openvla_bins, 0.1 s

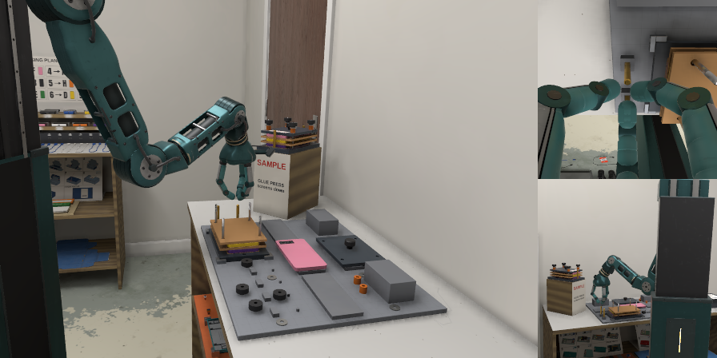R -87 45 1172, -3 97 24, -25 22 -94, 12, tips 0 -17 150, 11 6 149, -12 7 149. Base. Camera 425, 3 -97 -24

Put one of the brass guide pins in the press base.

128 128 128 128 128 128 40 128 128 128 128 128 128 128 128 128 128 128 128
